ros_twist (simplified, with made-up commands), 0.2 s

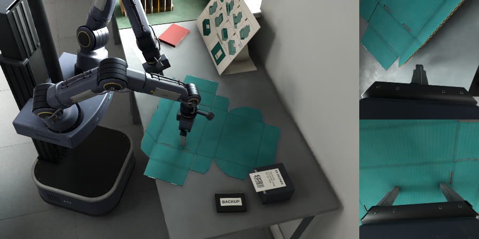R 567 -50 765, 1 0 -100, -1 -100 0, 110. L 392 180 784, 34 0 -94, -77 -58 -28, 0. Base. Camera 747 -1005 2037, -14 62 -78, 96 27 4

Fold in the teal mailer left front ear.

right_twist: {linear: {x: 0.000, y: 0.000, z: 0.000}, angular: {x: 0.00, y: 0.00, z: 0.00}}
right_gripper: {position: 0.110}
left_twist: {linear: {x: 0.024, y: 0.004, z: 0.003}, angular: {x: 0.00, y: 0.00, z: 0.00}}
left_gripper: {position: 0.000}
cmd_vel: {linear: {x: 0.000, y: 0.000}, angular: {z: 0.00}}
